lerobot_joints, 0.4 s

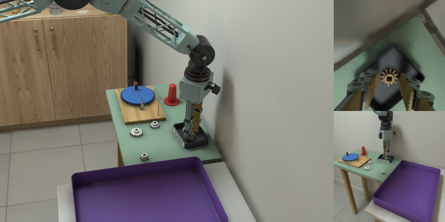R joints 2 71 55 0 54 40, 1065 -44 844, 0 0 -100, -67 -74 0, 45. Torso joints 219. Camera 610 -1239 1830, 23 78 -58, 97 -25 5
{"j1.pos": 2.4, "j2.pos": 70.6, "j3.pos": 55.1, "j4.pos": -0.1, "j5.pos": 54.3, "j6.pos": 39.8, "grip.pos": 26, "t1.pos": 219.4}

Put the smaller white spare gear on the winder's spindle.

{"j1.pos": 1.4, "j2.pos": 66.0, "j3.pos": 61.5, "j4.pos": 0.0, "j5.pos": 52.5, "j6.pos": 51.2, "grip.pos": 26, "t1.pos": 219.5}
